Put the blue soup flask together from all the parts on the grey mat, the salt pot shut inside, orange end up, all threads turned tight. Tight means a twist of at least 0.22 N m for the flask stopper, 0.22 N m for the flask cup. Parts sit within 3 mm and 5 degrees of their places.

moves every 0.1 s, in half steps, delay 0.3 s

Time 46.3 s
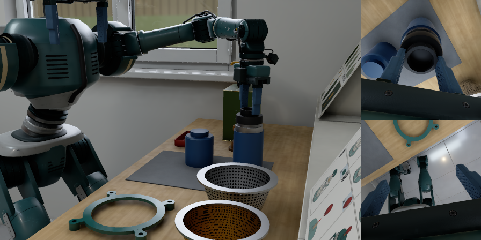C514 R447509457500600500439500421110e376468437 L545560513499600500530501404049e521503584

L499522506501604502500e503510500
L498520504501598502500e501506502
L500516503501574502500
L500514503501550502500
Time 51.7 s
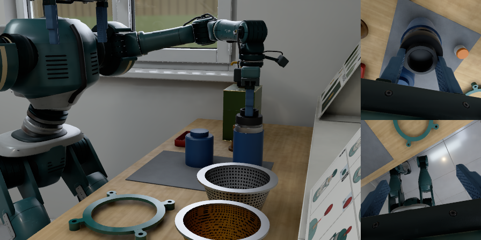C514 R447508457500600500439500421110e376469437 L545560513499600501479500402049e521505584

L503500500498486501500
L502500499
hold
hold
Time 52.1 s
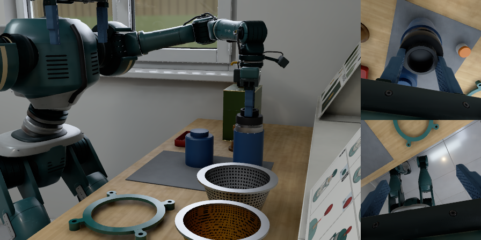C514 R447509457500600500439500421110e376469437 L545561514500600501475501403049e521504584

L500498500498500501511
L500496500
L499492498
L499488498500500500500
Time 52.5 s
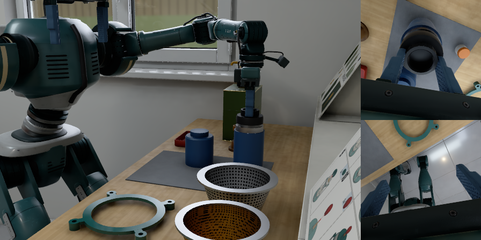C514 R447508457500600500439500421110e376468438 L546561513500600501477501403049e521504584

L498476497500502500500
L495462491500504500500
L486458465500506500500
L475466438500510500500
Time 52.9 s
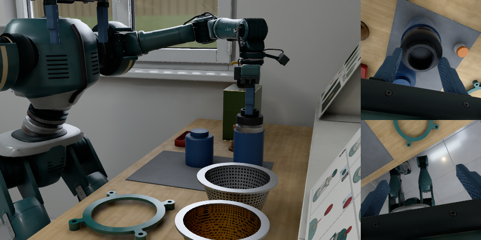C514 R447508457500600500439500421110e376468437 L545559513499600500477500403060e521503584

L466496423500510500500
L464530421500510500500
L471558429500510500500
L476574443499510498500
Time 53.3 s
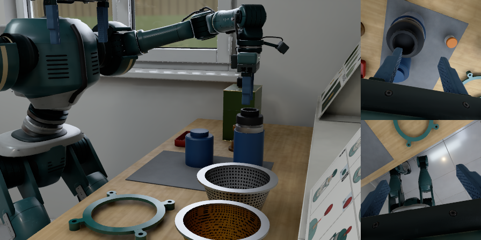C514 R447509457500600500439500421110e376468437 L541551504499600500471500404060e520500577

L480586455499510498500
L483590462499510498500
L487588467499510498500
L490580475500508500500
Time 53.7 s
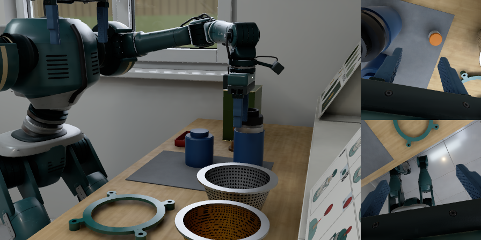C514 R447509457500600500439500421110e376468437 L535564489500600500464500407060e518505563

L492562483500506500500
L494540489499504498500
L498518494499502498500
hold
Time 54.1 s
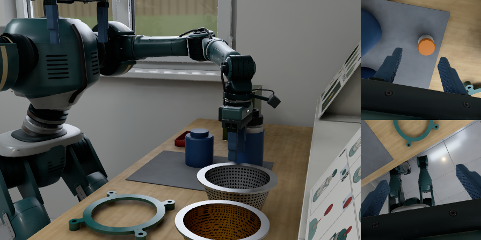C514 R447509457500600500439500421110e376468437 L532581483500600501458500409060e516515556

L500500500
hold
L500502500
L498516494
L497532492e495510486
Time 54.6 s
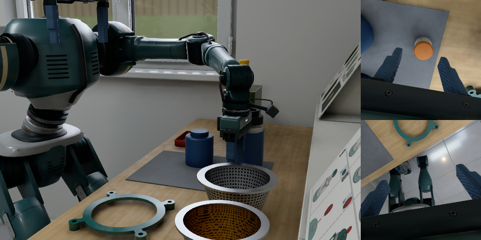C514 R447509457500600500439500421110e376468437 L532587482500600500456500410060e515518554

L496534495
L499526498
L500524500
L500522500
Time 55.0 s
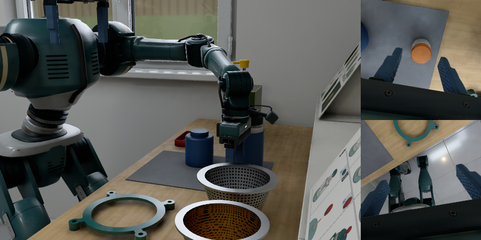C514 R447509457500600500439500421110e376468437 L531591481500600500456500410060e515520553

L500512500
hold
hold
L500500500498500501460
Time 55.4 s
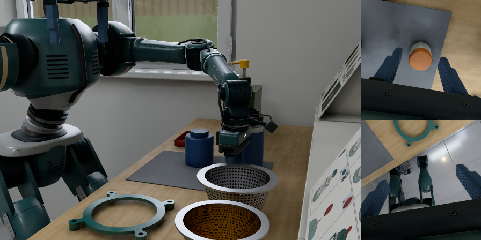C514 R447509457500600500439500421110e376468437 L531596480500600500456500410060e514522552

L500500500498500501460
L500500500500500500460
L500500500500500500460
L500500500500500500462
hold
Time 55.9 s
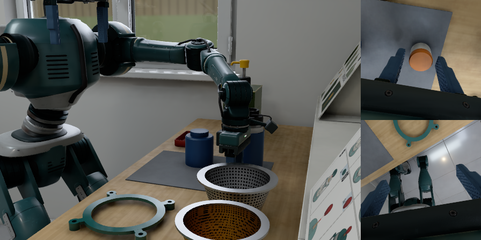C514 R447509457500600500439500421110e376468437 L531596480500600499456499410047e514522552

L500498500
L501482502
L504462505
L505438514
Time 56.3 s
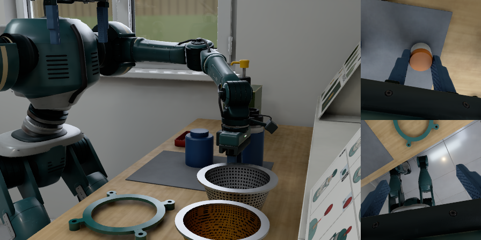C514 R447509457500600500439500421110e376468437 L531596480500600499456499410035e514522552

L507420519
L510410523
L512412526
L513412530
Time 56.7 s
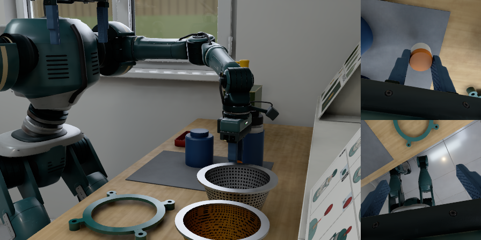C514 R447509457500600500439500421110e376468437 L532588482500600499456499410035e515518554

L514412532
L515414536
L517420542
L523434553
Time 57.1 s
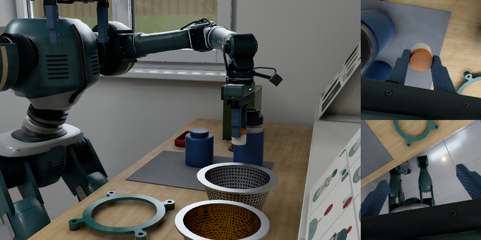C514 R447509457500600500439500421110e376468437 L535566489500600499456499410035e518509561

L529448564e504470555
L532474571e506484561
L530496568
L525508552
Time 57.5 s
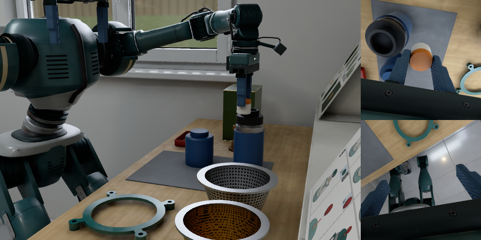C514 R447509457500600500439500421110e376469437 L539551497500600499456500410035e518501570

L516510533
L508506517
L502502506
hold
